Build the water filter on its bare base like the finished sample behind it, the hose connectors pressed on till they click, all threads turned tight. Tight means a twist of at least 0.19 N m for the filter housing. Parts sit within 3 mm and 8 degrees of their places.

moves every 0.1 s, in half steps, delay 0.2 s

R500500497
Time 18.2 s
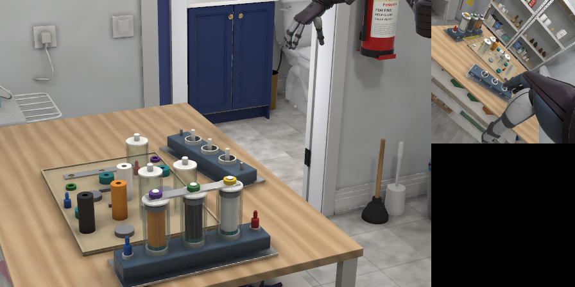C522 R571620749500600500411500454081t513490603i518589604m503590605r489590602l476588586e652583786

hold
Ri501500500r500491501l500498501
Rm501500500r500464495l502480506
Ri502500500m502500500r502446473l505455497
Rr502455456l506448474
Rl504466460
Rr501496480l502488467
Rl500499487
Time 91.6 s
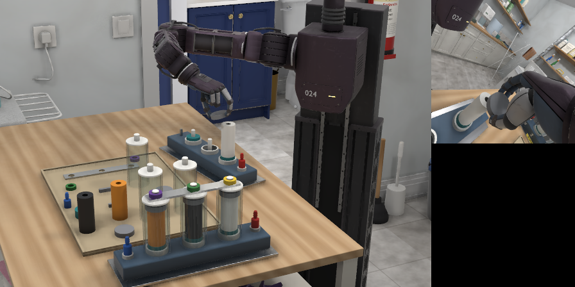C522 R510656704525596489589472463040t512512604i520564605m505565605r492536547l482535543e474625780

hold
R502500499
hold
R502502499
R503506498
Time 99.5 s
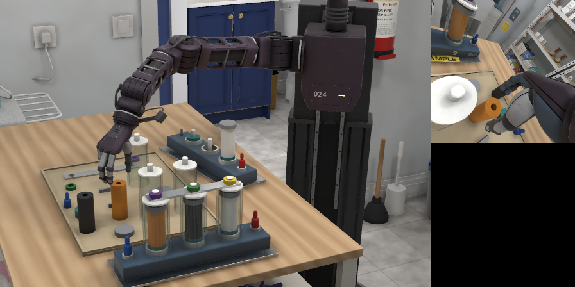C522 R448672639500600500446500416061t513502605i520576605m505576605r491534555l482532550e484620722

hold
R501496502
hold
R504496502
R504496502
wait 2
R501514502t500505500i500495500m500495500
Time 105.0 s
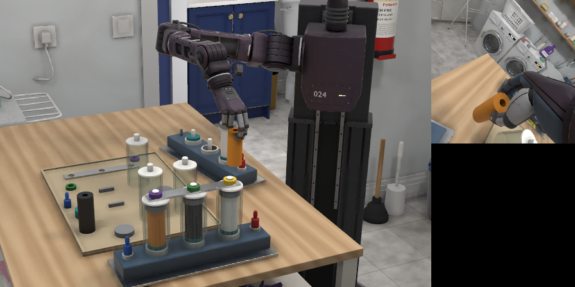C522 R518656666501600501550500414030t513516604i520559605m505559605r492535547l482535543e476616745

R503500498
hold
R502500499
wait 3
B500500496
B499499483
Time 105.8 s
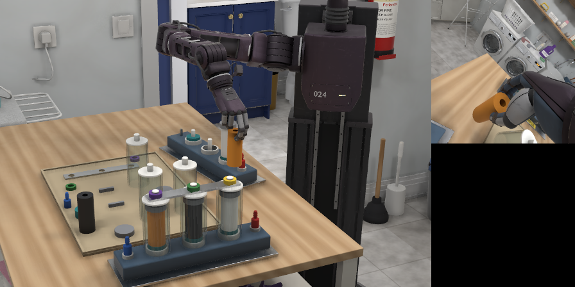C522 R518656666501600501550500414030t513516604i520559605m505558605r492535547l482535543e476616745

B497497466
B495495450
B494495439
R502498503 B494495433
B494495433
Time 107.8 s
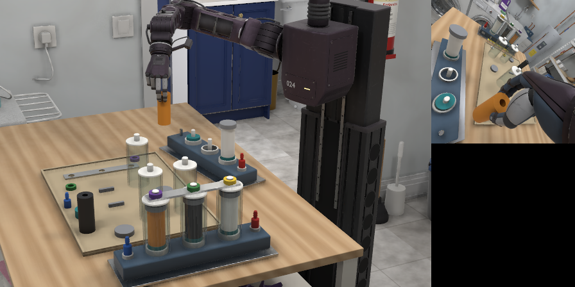C522 R468656741501600500490500401030t513516604i520559605m505558605r492535547l482535543e481616829

hold
hold
hold
hold
hold
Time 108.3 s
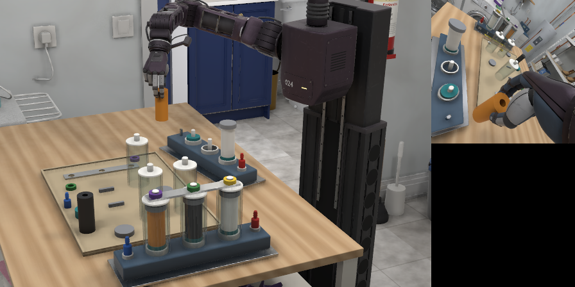C522 R467656746501600500485500401030t513516604i520559605m505558605r492535547l482535543e483616834

hold
R518492494500492500500
R536488488500484500500
R562492479500474500500t500515497r500501500
R581500475499466498500
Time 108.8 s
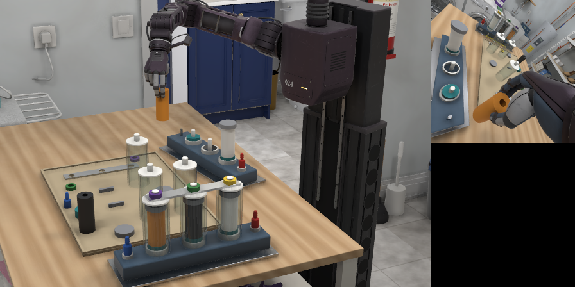C522 R468655746501600500488500401030t513516604i520559605m505558605r492535547l482535543e483616834

R589506472499462498500
R584510472499464498500
R564520479500472500500
R542524486499482498500
R521518494
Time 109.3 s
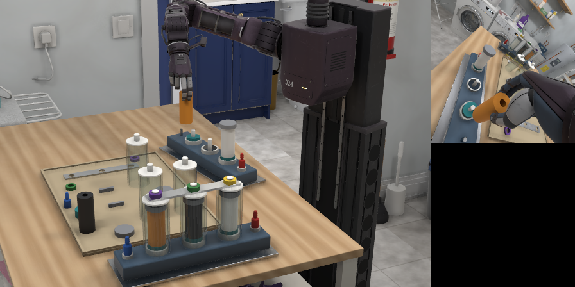C522 R486656740501600500516500401030t512516604i520559605m505559605r492536547l482535543e481615829

hold
hold
hold
R502502499
R503506498
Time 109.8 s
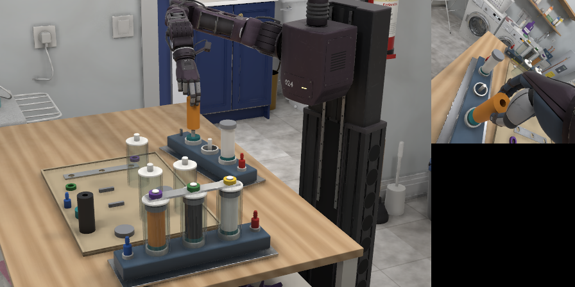C522 R490659739502600499521499402030t512516604i520559605m505559605r492536547l482535543e480616828

R503508498
R502510499498498501500e502496503
R502510499e502498499
R502510499
R502512499
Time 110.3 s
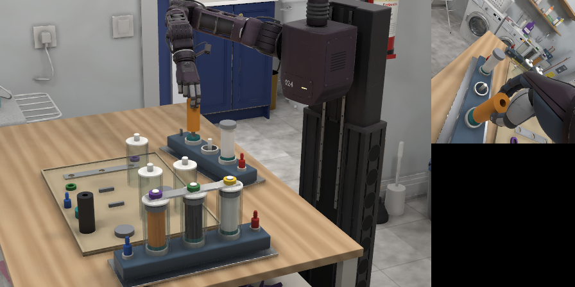C522 R490661739502600499522499402030t512516604i520559605m505559605r492536547l482535543e480616827

R502512499
R502512499
R503512500
R503512500
R502512499
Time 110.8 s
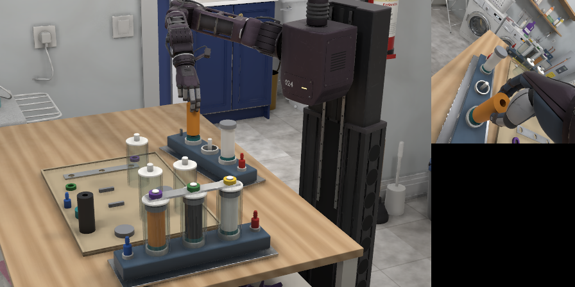C522 R490664739502600499522498402030t512516604i520559605m505559605r492536547l482535543e480617827

R503508498
R503504498
hold
Rt502515498
hold
Rt502511498i500494498m500495498
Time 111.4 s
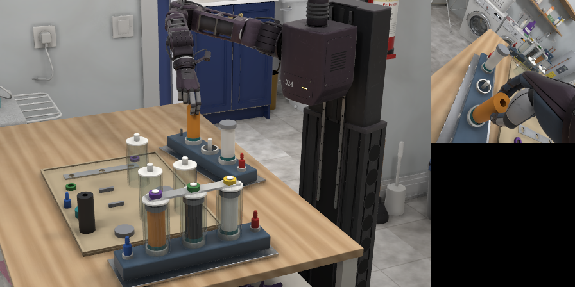C522 R490666739502600499522498402030t513516605i520559605m505559605r492536547l482535543e480618827

Rt500504499i500498499m500498499
R502500499t500499499i500501500m500501500
R502498499t500497499i499503500m500503500
R502494499t500495500i499505500m500505500
R502476496500502500500t500484500i500519500m500519500r500498502l500500502
R499460486501504502500i500519500m500520500r500497503l500499503
R492458459501512502500t500489500m500515500r500498505l501498505
R484470428501522502500l500499503
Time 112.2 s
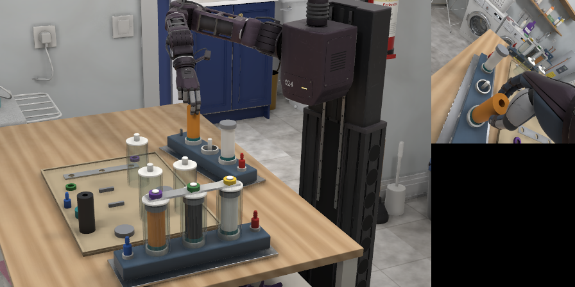C522 R490665739502600499521498402044t513509604i520566605m505566606r492536547l482535543e480617827

R478494404500528500500i500501500m500501500r500500503l500500503e483466413
R477516395500530500500l500500502
R474532395500532500500r500500502
R475538396500532503500
R475540396500532503500r500500502l500500501
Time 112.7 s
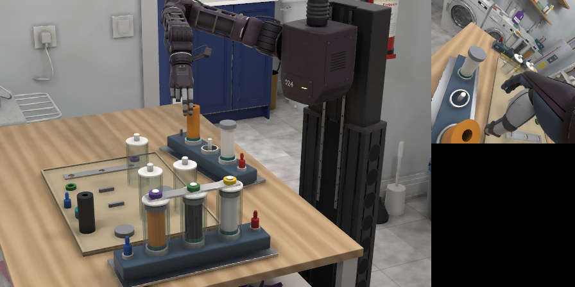C522 R486660722501600500504499400069t512498604i520580605m505580606r492534553l482533548e477610811

R475540396500532503500e506502391
R475540396498532501500
R475540396498532501500
R476544398500530503500
R477550402500530503500
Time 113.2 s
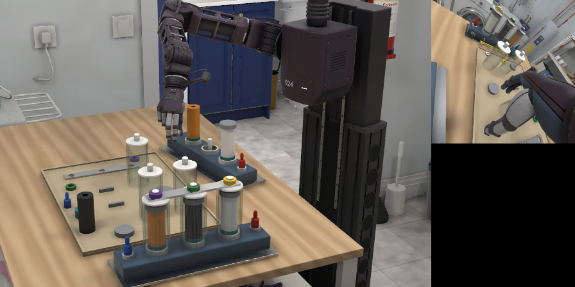C522 R479669697501600500478500402069t512498604i520580605m505580606r492534555l482533550e477610785

R481562417500526503500
R484572435500520503500e530548423
R491568457498514501500
R495554474498508501500
R498532487
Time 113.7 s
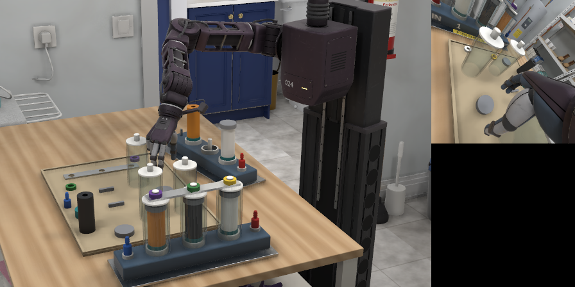C522 R474683675500600500457500410069t512498604i520580605m505580606r492534555l482533550e483620761

R499514496501502502500
R500502500
hold
hold
hold
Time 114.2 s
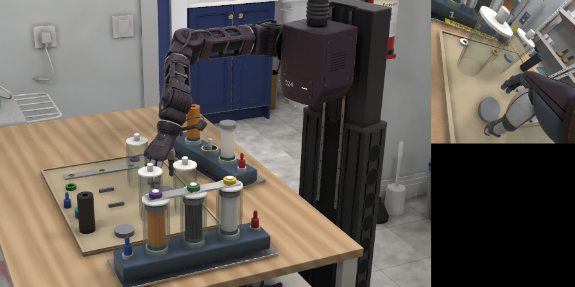C522 R472690672500600500453500412069t512498604i520580605m505580606r492534555l482533550e485625756

R503514500t500506500i500495500m500495500
R506526501
R506534501t500506500i500495500
R504528499t500506500i500495500m500495500
R503524500t500506500i500495500m500495500
R503516500t500505500i500495500m500495500
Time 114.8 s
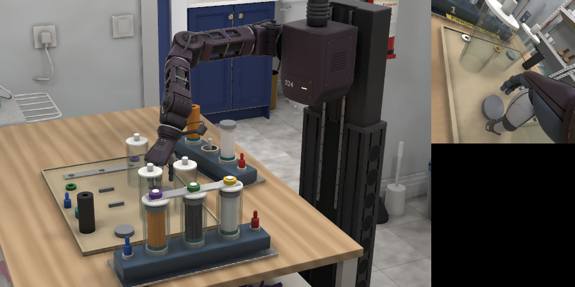C522 R473694672500600501453500412059t513504604i520575605m505576606r492534555l482533550e485627756

Rt500505500i500495500m500495500
R502502499t500505500i500495500m500495500
Ri500495500m500495500
Rt500504500i500495500m500495500
Rt500499500i500501500m500494500
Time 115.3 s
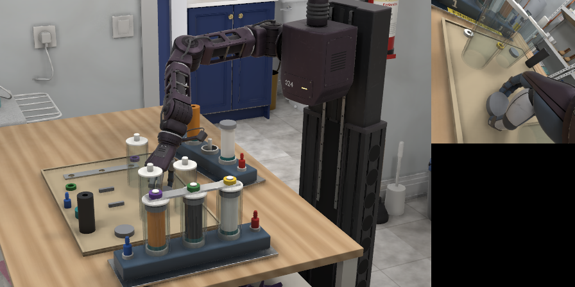C522 R473698672500600500453500412045t513511604i520568605m505569606r492534555l482533550e486630755

Ri500501500
Rt500506500i500497500m500498499
Rt501513498i500494499m500496498r500500498l501500498
Rt501518497i499491499m500494498
Ri499493499r500500497
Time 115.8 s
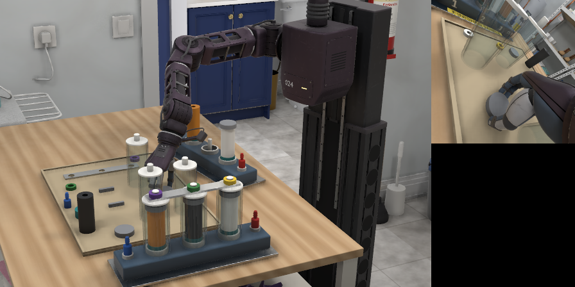C522 R473698672500600500453500412043t513510604i520567605m505565606r492534555l482533550e486630755

Ri499491499m500492498l501500498
R502486503498498501500t501515498r500500498
R504466509498496501500r500500498l500500498
R506438518497492500500e484454529
R510414527497488500500r500500498l500500498
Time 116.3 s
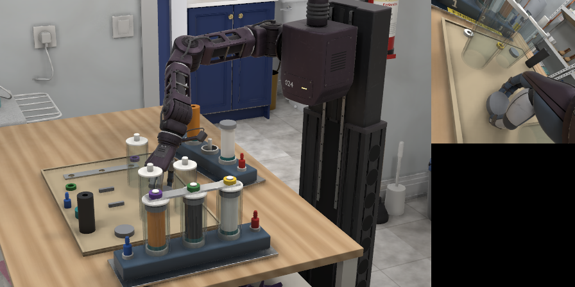C522 R473697672500600500454500411040t513513604i520566605m505565605r492533552l483533547e485629756

R513404545496480501500
R518408561492472503500r500500498l500501498
R521422582491462504500
R524440597490454503500e469470620
R527452607488450501500r499501499l500501499e475484631
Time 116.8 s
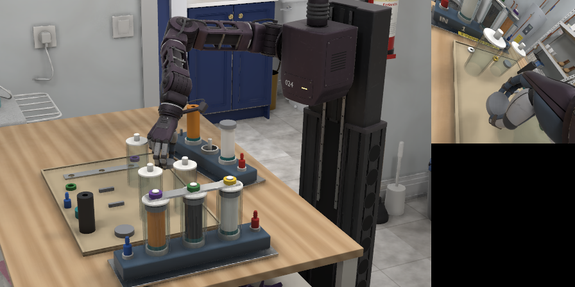C522 R475679680499600496466496406040t513513604i520565605m505565605r492533549l482533544e480617769

R528456611487448500500
R528458611487448500500
R528456611487448500500
R528458611488446497500m500493499r500501499
R527458610488446494500
